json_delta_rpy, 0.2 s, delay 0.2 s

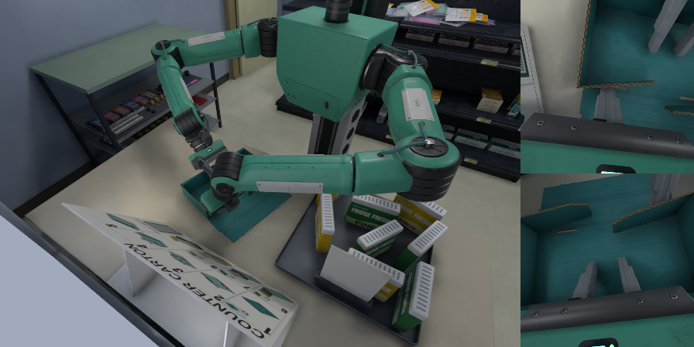R 546 -29 18, 1 66 -75, 100 -1 1, 34. L 634 57 34, -2 -34 -94, -100 7 0, 0. Base. Camera 874 440 617, -51 -48 -71, -68 73 -1

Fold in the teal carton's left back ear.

{"right": {"position": {"x": 0.1, "y": -0.4, "z": 0.0}}, "left": {"position": {"x": 10.1, "y": -13.2, "z": 0.5}}}
